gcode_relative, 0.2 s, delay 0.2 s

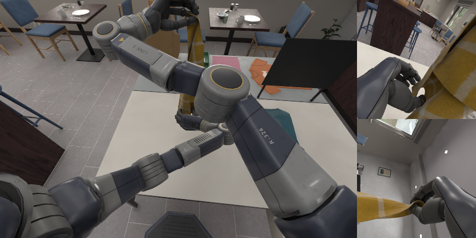R 602 7 1425, 6 -100 -8, 91 2 42, 0, tips 16 46 121, 22 57 125, 4 54 124, -13 51 121, -28 53 109. L 579 14 1046, 88 23 -42, 25 -97 0, 31, tips 15 -24 124, 21 -70 125, 4 -70 125, -12 -70 121, -28 -72 110. Base. Head 5 52. Camera 110 7 1584, 61 5 -79, 9 -100 0

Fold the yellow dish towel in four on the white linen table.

T2 G91 G1 X0.0 Y0.0 Z0.0 A0.0 B0.0 C0.0 S30.6
